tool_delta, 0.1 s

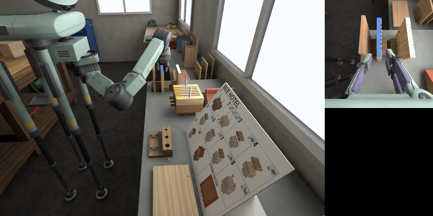R -8 369 1001, -2 82 57, 100 0 4, 36. Base. Camera 568, -1 56 83, 100 2 0

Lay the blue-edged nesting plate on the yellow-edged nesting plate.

R498501512500500500496 B500500500
